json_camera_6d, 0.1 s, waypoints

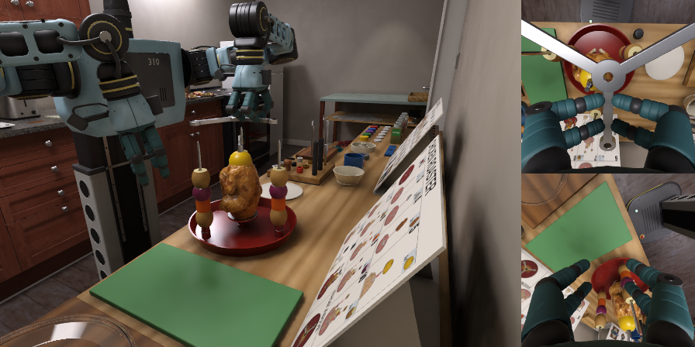R -203 -8 557, 17 89 41, -51 -28 81, 48, tips 18 -32 131, 19 32 132, -19 32 132, -19 -32 131. L -21 -113 710, 1 94 34, 48 -30 82, 6, tips 19 11 108, 19 -11 108, -19 -11 108, -19 11 108. Base. Camera 1197, -2 -94 -34
{"right": {"position": [-0.203, -0.008, 0.557], "rotation": [-0.842, 0.348, -0.413, -0.513, -0.279, 0.811], "gripper": 0.048, "thumb": [0.018, -0.032, 0.131], "index": [0.019, 0.032, 0.132], "middle": [-0.019, 0.032, 0.132], "ring": [-0.019, -0.032, 0.131]}, "left": {"position": [-0.021, -0.113, 0.710], "rotation": [-0.878, -0.150, 0.454, 0.478, -0.304, 0.824], "gripper": 0.006, "thumb": [0.019, 0.011, 0.108], "index": [0.019, -0.011, 0.108], "middle": [-0.019, -0.011, 0.108], "ring": [-0.019, 0.011, 0.108]}, "base": [0.000, 0.000, 0.000]}

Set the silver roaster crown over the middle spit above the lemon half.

{"right": {"position": [-0.202, -0.008, 0.558], "rotation": [-0.840, 0.352, -0.412, -0.515, -0.281, 0.810], "gripper": 0.048, "thumb": [0.018, -0.032, 0.131], "index": [0.019, 0.032, 0.132], "middle": [-0.019, 0.033, 0.131], "ring": [-0.019, -0.033, 0.131]}, "left": {"position": [-0.016, -0.103, 0.698], "rotation": [-0.878, -0.151, 0.454, 0.478, -0.303, 0.824], "gripper": 0.000, "thumb": [0.018, 0.005, 0.104], "index": [0.019, -0.001, 0.101], "middle": [-0.019, -0.001, 0.101], "ring": [-0.019, 0.002, 0.101]}, "base": [0.000, 0.000, 0.000]}
